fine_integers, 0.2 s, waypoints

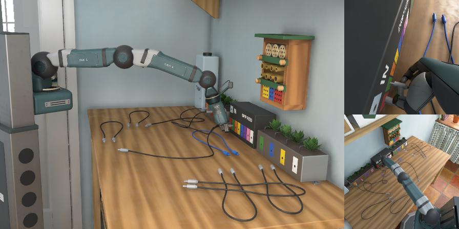R 630 -537 31, 68 15 -72, -52 -59 -62, 2, tips 18 34 106, 19 57 108, 6 45 63. Base. Camera -735 -1617 479, 67 71 -22, 73 -69 2
63015,-53668,3118,-23125,10756,-8267,206,1768,3421,10605,1851,5725,10771,622,4530,6292,0,0,0

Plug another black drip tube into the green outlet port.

63428,-53792,3290,-23029,10815,-8538,2,1875,3921,10414,1945,5223,10560,622,4539,6319,2,0,-2
